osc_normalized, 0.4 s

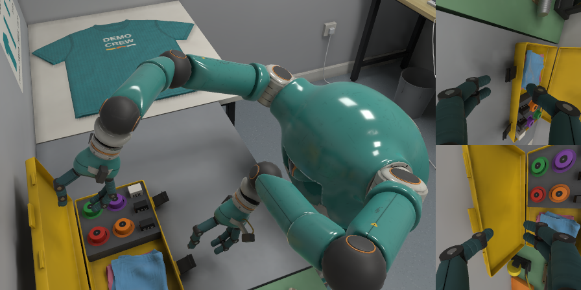R 708 -76 1030, 51 -7 -86, -85 10 -52, 50, tips 0 -34 145, 12 33 147, -12 33 147. L 479 53 862, 61 -8 -79, 78 -8 62, 60, tips 0 39 145, 12 -38 147, -12 -38 147. Base. Camera 696 509 1689, -35 -63 -70, -88 48 0

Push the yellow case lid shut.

[0.197, -0.076, 0.122, -0.017, -0.134, 0.001, 0.20, 0.000, 0.000, 0.000, 0.000, 0.000, 0.000, 0.000, 0.000, 0.000, 0.000, 0.000, 0.000, 0.000, 0.000, 0.000, 0.05, 0.000, 0.000, 0.000, 0.000, 0.000, 0.000, 0.000, 0.000, 0.000, 0.000, 0.000, 0.000]
